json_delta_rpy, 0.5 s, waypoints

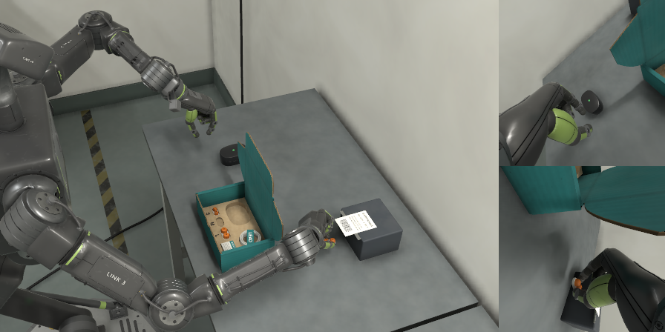R 673 -227 47, 68 2 -73, 3 100 6, 3, tips 14 34 125, 16 60 125, 6 44 69, -10 41 61, -21 40 55. L 468 174 133, -1 0 -100, -100 -2 1, 9, tips 15 -30 125, 15 -64 126, 6 -44 74, -10 -40 66, -21 -39 60. Base. Camera 194 -1085 1165, 23 71 -67, 95 -31 0

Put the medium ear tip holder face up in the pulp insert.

{"right": {"position": {"x": -25.7, "y": -110.9, "z": 32.1}, "rotation": {"roll": 0.0, "pitch": -0.3, "yaw": -19.8}, "grip": 0.00, "thumb": {"thumb_x": 1.2, "thumb_y": 6.4, "thumb_z": -1.6}, "index": {"index_x": 0.3, "index_y": -5.0, "index_z": -1.4}, "middle": {"middle_x": -0.1, "middle_y": -0.2, "middle_z": -0.7}, "ring": {"ring_x": -0.1, "ring_y": 0.0, "ring_z": -0.1}, "little": {"little_x": 0.5, "little_y": 0.0, "little_z": -0.1}}, "left": {"position": {"x": -0.3, "y": -0.8, "z": 0.3}, "thumb": {"thumb_x": 0.1, "thumb_y": 0.2, "thumb_z": 0.0}, "index": {"index_x": -0.1, "index_y": 0.9, "index_z": -0.2}, "middle": {"middle_x": 0.0, "middle_y": -0.1, "middle_z": 0.2}, "ring": {"ring_x": 0.0, "ring_y": 0.0, "ring_z": -0.3}, "little": {"little_x": 0.6, "little_y": 0.2, "little_z": -0.5}}, "base": {"forward": 0.1, "left": -0.1, "turn_left": 0.0}}
